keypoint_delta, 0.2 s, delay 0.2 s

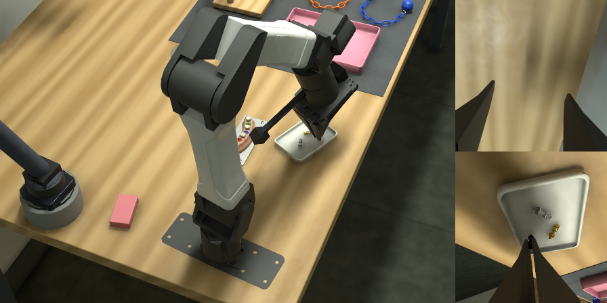R 109 1001 919, 28 92 25, -65 -1 76, 5. L -409 918 1283, 3 100 1, -86 2 51, 75. Camera 1029, -4 75 66, 100 5 0

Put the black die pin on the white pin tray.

R500500500507500490491500508 L500500500
